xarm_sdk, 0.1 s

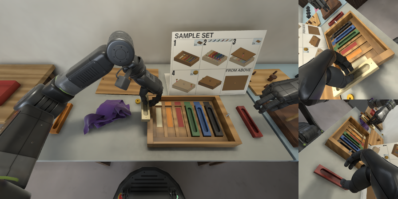R 384 -452 111, 1 0 -100, -2 100 0, 34, tips 15 22 125, 24 71 125, 6 72 126, -10 40 66, -22 39 59. L 415 1 111, -4 17 -98, 1 99 17, 2, tips 15 -38 124, 24 -56 125, 6 -54 125, -10 -43 56, -22 -42 51. Base. Head 0 43. Camera 160 -2 469, 60 0 -80, 0 -100 0
right.set_servo_cartesian([383.6, -452.5, 111.1, -179.9, 0.3, -178.8])
right.set_gripper_position(302)
right.move_thumb(15.2, 22.4, 124.5)
right.move_index(24.3, 71.0, 125.2)
right.move_middle(6.5, 72.0, 125.7)
right.move_ring(-9.7, 40.2, 65.7)
right.move_little(-21.6, 39.1, 59.2)
left.set_servo_cartesian([414.9, 1.0, 110.7, 170.3, -2.4, 179.9])
left.set_gripper_position(22)
left.move_thumb(15.1, -37.6, 124.0)
left.move_index(23.5, -55.7, 124.8)
left.move_middle(6.1, -54.4, 125.0)
left.move_ring(-10.0, -42.5, 56.0)
left.move_little(-21.8, -41.5, 50.7)
base.move(0.0, 0.0, 0.0)
head.move(-0.1, 43.1)

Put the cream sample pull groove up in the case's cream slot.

right.set_servo_cartesian([383.5, -452.3, 111.1, -179.9, 0.4, -178.8])
right.set_gripper_position(303)
right.move_thumb(15.2, 22.2, 124.5)
right.move_index(24.3, 70.5, 125.3)
right.move_middle(6.4, 72.4, 125.6)
right.move_ring(-9.7, 40.1, 65.3)
right.move_little(-21.3, 39.1, 58.5)
left.set_servo_cartesian([391.2, -46.9, 103.2, 169.3, -2.6, 180.0])
left.set_gripper_position(0)
left.move_thumb(15.8, -47.8, 120.3)
left.move_index(22.7, -51.8, 123.3)
left.move_middle(5.5, -49.0, 122.6)
left.move_ring(-10.1, -42.7, 55.8)
left.move_little(-21.4, -41.6, 50.6)
base.move(0.1, 0.0, 0.0)
head.move(-0.2, 43.1)
